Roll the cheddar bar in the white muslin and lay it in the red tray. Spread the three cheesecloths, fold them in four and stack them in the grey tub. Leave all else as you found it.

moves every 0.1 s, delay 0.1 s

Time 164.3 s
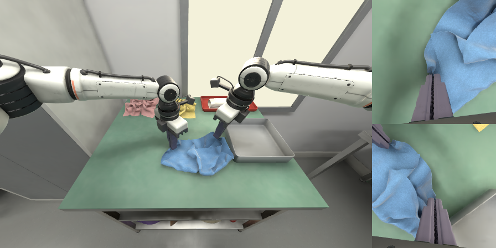C543 R533591335487598513570500571002e608525288 L488605331500600500569500427002e423522299 E500543

R495470487494501494500e484480506 L485464496
R496469486495500495500e486482504 L485463494500499500500
R496469486496500496500e490483501 L486463492500499500500
R496469484497500497500e493484499 L487463489
R497469483498500498500e493483498 L487462486
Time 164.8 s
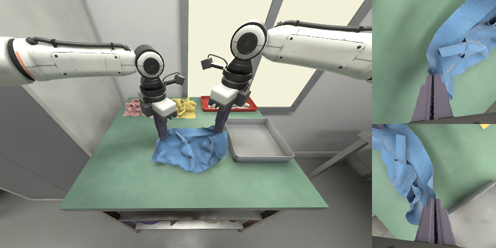C543 R530573326497600504571500571002e599513290 L479584327500600501571500429002e413511292 E500543

R498469483497500498500 L488463484
R499470482497500497500 L489464483
R500471481 L491464482
R500472481499500499500 L493465480
R500472480 L495466479e495482487
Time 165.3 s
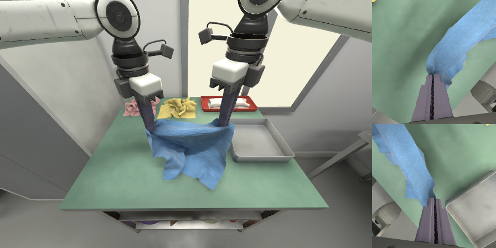C543 R530558317500600501570499571002e597506288 L474565319500600501571500429002e407504286 E500543

R500473479 L497466479
R500473478 L497467477
R501474478e501484490 L498468475
R501477479e501480487 L498472476
R501481481e501480486 L499476478
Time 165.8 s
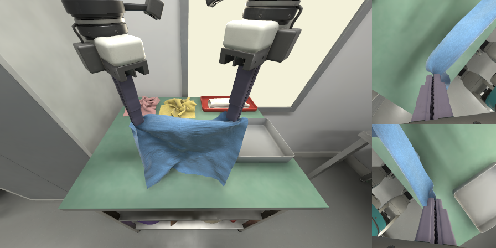C543 R530544306500600500571500571002e598499284 L472547306500600501571501429002e404495279 E500543

R500486486e500486489 L499482483
R500490490 L499488489
R500495495 L500494495
hold
L500500500
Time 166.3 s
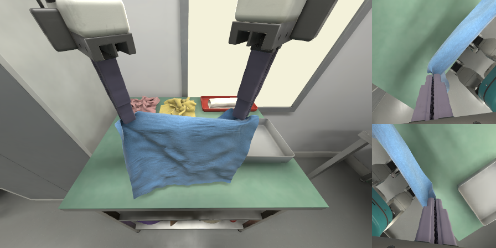C543 R530538300500600500571500571002e598492279 L472540300500600501571500429002e403491275 E500543

hold
hold
hold
hold
hold
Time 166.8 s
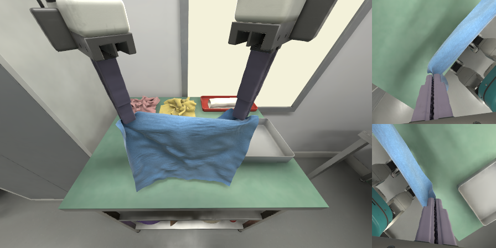C543 R530538300500600500571500571002e598492279 L472540300500600500571500429002e403491275 E500543

hold
hold
hold
hold
hold
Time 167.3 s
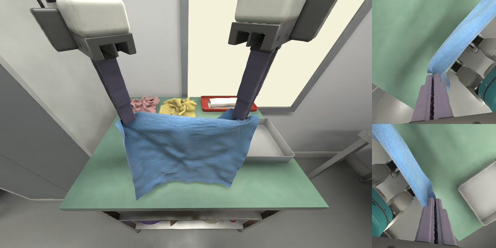C543 R530538300500600500571500571002e598492279 L472540300500600500571500429002e403491276 E500543

hold
hold
hold
hold
hold
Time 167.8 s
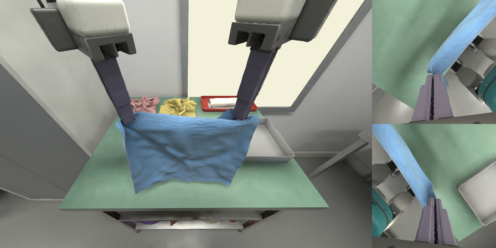C543 R530538300500600500571500571002e598492279 L472540300500600500571500429002e403491276 E500543

hold
hold
hold
hold
hold
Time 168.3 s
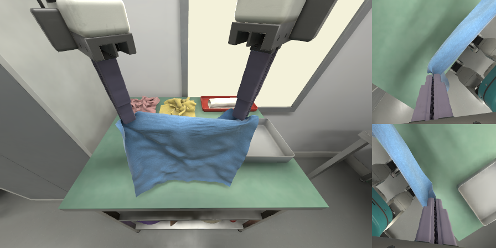C543 R530538300500600500571500571002e598492279 L472540300500600500571500429002e403491276 E500543

hold
hold
hold
hold
hold
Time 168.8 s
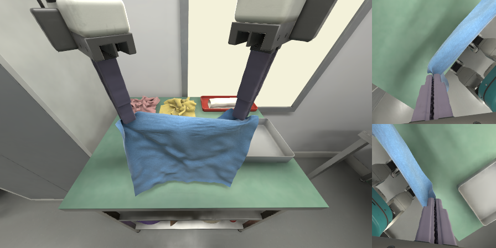C543 R530538300500600500571500571002e598492279 L472540300500600500571500429002e403491276 E500543

hold
hold
hold
R501504502 L500505501
R501510506 L500511503
R500516511 L500517506
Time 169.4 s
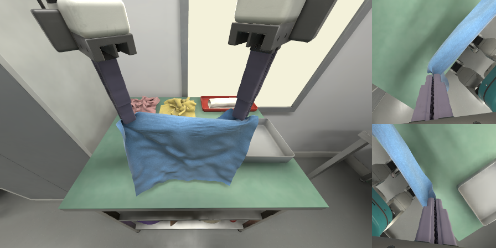C542 R530539301500600500571500571002e599493280 L472541300500600501571500429002e403492276 E500543

R500520515 L499522510
R500524518 L499525516
R500527522 L500526521e502509509
R501527524 L500526524
R501527524 L500526525
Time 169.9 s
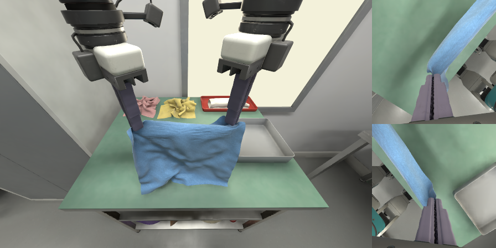C543 R530552310500600500571500571002e598500285 L472554308500600500571500429002e403498281 E500543

R500527524 L500526525
R500526525e495511508 L500525525
R500526525e494510508 L500525525
R500526524e495512508 L500526524
R500527524e494513509 L499526524
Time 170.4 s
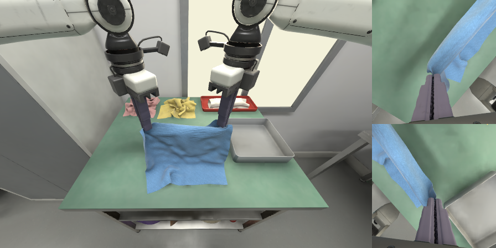C543 R530566324500600499571500571002e596507290 L472568322500600500571500429002e406506287 E500543

R501527524 L499526523
R501526524 L500526523
R501526524 L500526524
R500526524 L500525524e511511509
R500527524 L499525524
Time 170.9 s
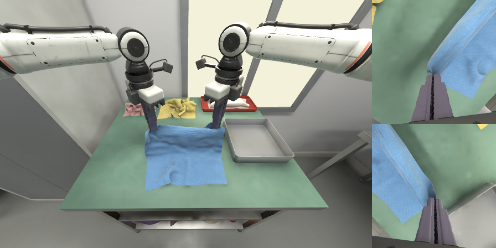C543 R530581337500600499571500571002e591516295 L472583335500600500571500429002e411513292 E500543

R500527524 L500525524
R500527524 L500526524
R500527524e486512507 L500526524
R501527524 L499525524
R501526524 L500524525
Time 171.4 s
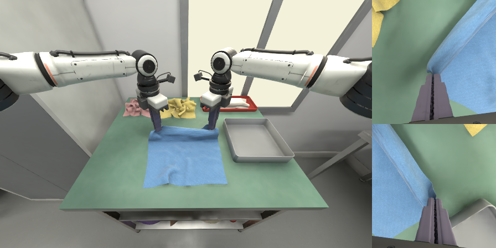C543 R530594348500600499571501571002e585522298 L472595346500600500571500429002e417520296 E500543

R500525524 L500524525
R500522523 L500522523
R500519520 L500518520
R500513516 L500512516
R501509511 L500509511
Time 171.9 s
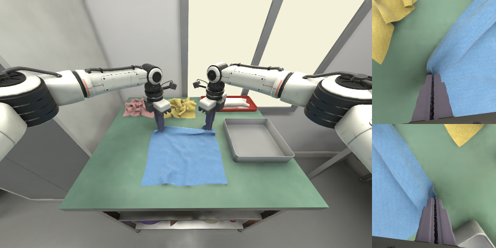C543 R530608361500600499571501571002e573532302 L472608360500600500571500429002e428530301 E500543

R500507506 L500506506e506501501
R500506502501500500511 L499506502500499501511
R501503501 L499503501
R502501501500500499524 L499501501500500500524
R502501502 L498501502
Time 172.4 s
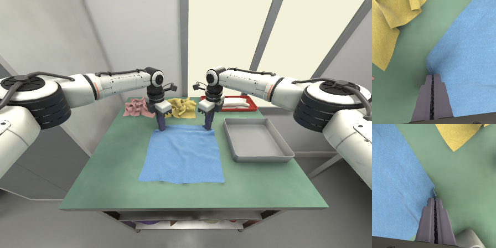C543 R530611364500600500571500571002e572534302 L472611362499600500571500430006e430531301 E500543

R502501503500500500534 L497501503500500500516
R505500504 L496500505
R506499505 L495500505
R505499506 L495500505
R504499505 L495499505
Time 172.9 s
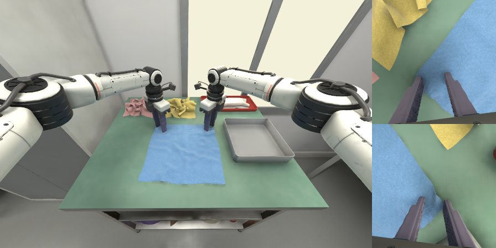C543 R532611366500600500571500571036e571534302 L470611364499600500571500430042e431532301 E500543

R502496503 L497496503
R501491501 L499491501
R500481500500500500500 L500481500
R500476500e500485499 L500476500
R500483500 L500483500
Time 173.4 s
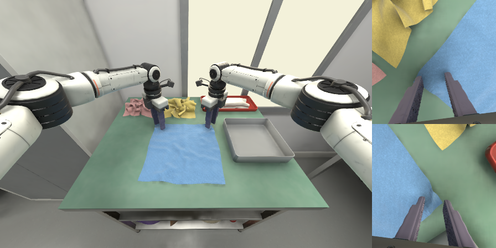C543 R533607367500600500571500571036e571532302 L468607365499600500571500430042e431530301 E500543

R500494500 L500494500
hold
hold
R499500493500498500500 L500500494500503500500
R497500485500495500500 L500500488500506500500
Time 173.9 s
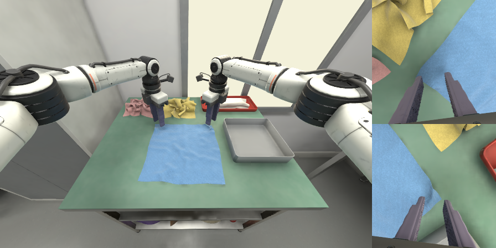C543 R533603367500600500570500571036e572530302 L468603365499600500571500429042e429528301 E500543

R496500478500492500500 L500499481501508500500
R495500471500490500500 L501499474500511500500e476491493
R494500466499487500500 L501500470500514500500e476490492
R494500465499485500503 L500501469499516500500
R494500467499485500500e519494493 L500501471499516500500
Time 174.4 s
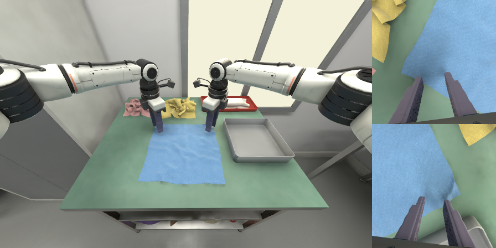C543 R531602354501600500558499581036e582527300 L469602354499600501557501418042e419524298 E500543

R494501470499485500500e513494495 L500501474499516500500
R495501473499485500500 L500500477499517500500
R496501477499485500500 L500501479499517500500
R497501481499485500500 L501501483499516500500
R497501484499485500500 L501502486500516500500
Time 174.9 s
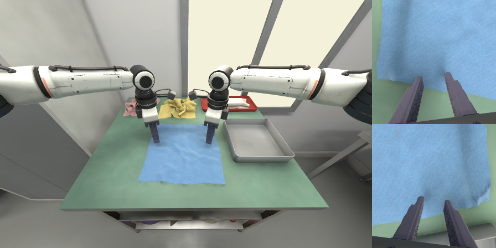C543 R528603339501600500533499595039e590525297 L469603340499600501529501404042e411523295 E500543

R498502488500485500500 L500502489500516500500
R499503492500486500500 L500502492499516500497
R499506496499489500500 L500505496499513500497
R500510498499493500500 L500510499500509500500e501502501
R500515500500496500500 L500515500
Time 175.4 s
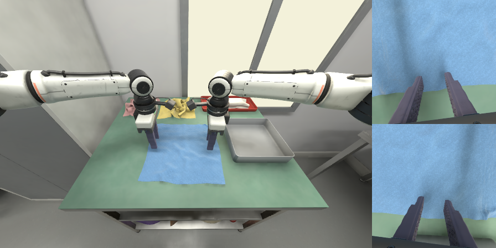C543 R527605333501600500506500600039e592527297 L469605335499600500498500400039e408524293 E500543

R500517500 L500517500500501500500
R500514500 L500515500
R500509500 L500509501
hold
L500502500
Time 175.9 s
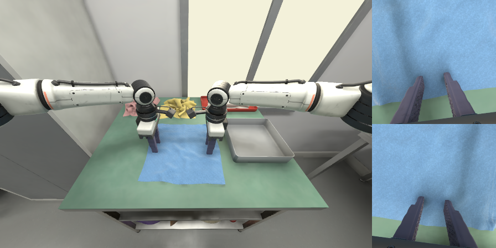C543 R527611333501600500503500600039e592530297 L469611335499600500496500400039e409527294 E500543

hold
hold
R500501500500500500493 L500502500500500500492
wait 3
L500502500500500500503
hold
R500501501500500500494 L500502500500500500495
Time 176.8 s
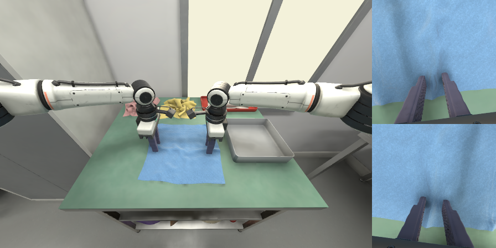C542 R527612333500600500503500600032e592530297 L469611335500600500496500400031e409527294 E500543

hold
L500502500500500500490
hold
L499502500500500500504
hold
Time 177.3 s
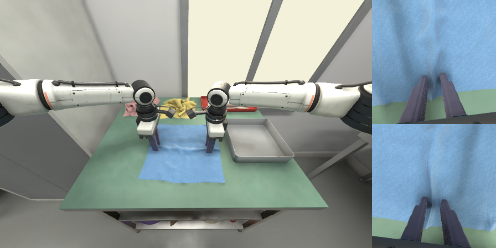C542 R527612333500600500503500600026e592530297 L469611335500600500496500400024e409527294 E500543

R500501500500500500494 L500502500500499500497
hold
L500502499500500500500
hold
hold
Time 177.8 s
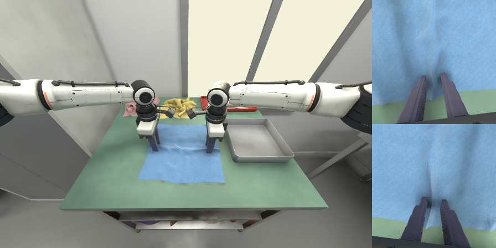C542 R527612333500600500503500600020e592530297 L469611335500600500496500400021e408527294 E500543

hold
R500501501500500500494 L499502500500500500492
hold
L500502500500500500503
R500501500
R500501500500500500495e499496500 L500502500500500500496
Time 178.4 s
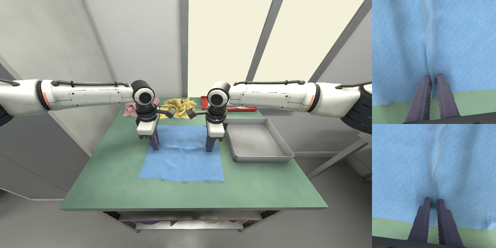C542 R527612333500600500503500600014e592530297 L469611335500600500496500400013e408527294 E500543

hold
L499502500
hold
hold
hold
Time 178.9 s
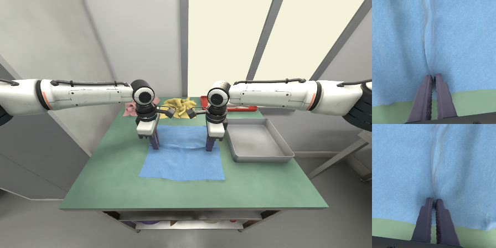C542 R527611333500600500503500600008e591529297 L469611335500600500496500400009e408527294 E500543

R500501500500500500495 L500502500500500500495
hold
hold
hold
hold
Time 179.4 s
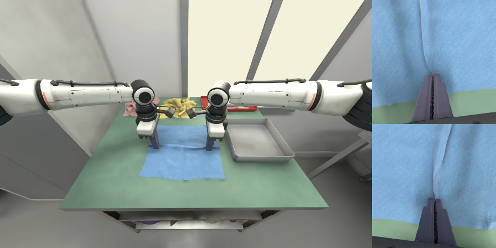C542 R527611333500600500503500600002e591529297 L469611335500600501496501400002e408527294 E500543

hold
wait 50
R500493501 L500494500
R500485501 L500486500
R500475502501500500500 L500476502501499500500e500486498
R500470503 L500470502e500482497
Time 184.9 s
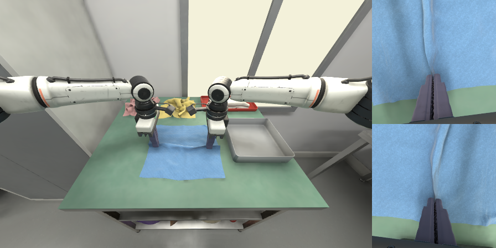C543 R527605333500600501503499600002e592526297 L469605335500600501496501400002e408524293 E500543

R501469504502500500500 L501468503502499500500
R501469505 L501469504
R502469506502499500500 L501469505502500500500
R502469508502499500500 L502469506502500500500
R502469510503499499500 L503469508503499500500
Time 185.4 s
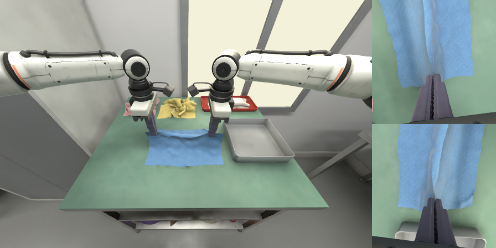C543 R528590336500600504502496600002e593520295 L470590337500600504497504400002e408518292 E500543

R502470512503499499500e496483497 L503470510503499501500
R503473514504499500500 L503473512504499500500
R503476516505499500500 L504476513505498500500e505487498
R504482517505499500500 L502482513505498500500e505489499
R504489514505499500500 L502489512505499500500e503493499
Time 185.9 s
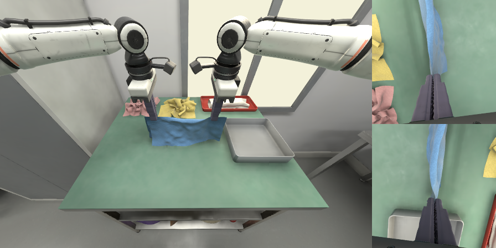C543 R529575343500599511501489599002e591513294 L471575343500599512500512401002e410511291 E500543

R503495508 L501496508
hold
R500500501
hold
hold
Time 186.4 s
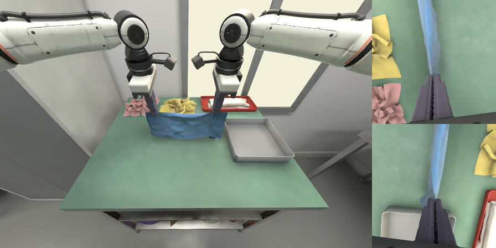C543 R530573346500599515500485599002e592512293 L472573346500599515500515401002e412509291 E500543

hold
hold
hold
R500505496501500500500 L499505496501500500500
R501511492502500500500 L499511492502500500500
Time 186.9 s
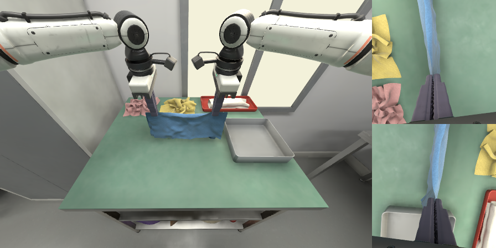C543 R530574345500599515500485599002e592512293 L471574345500599516500516401002e411510291 E500543

R501517487504500500500 L500517487504500500500
R500521483505500500500 L500521484505500500500
R500523481505500500500 L500522481505500500500
R500522481504500500500 L500522480504500500500
R500522480504500500500 L500522480504500500500
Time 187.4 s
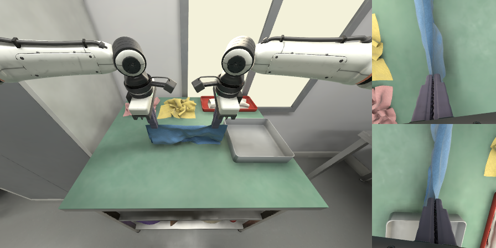C543 R530585337500597524500476597002e599516291 L471585337499597524500524403002e404513289 E500543

R500522480505500500500 L500522480505500500500e490503495
R500522480505500500500e507504497 L499521480505500500500
R501522480505500500500 L500521480505500500500
R500522480506500500500 L500522480506500500500
R500522480506500500500 L500522480506500500500
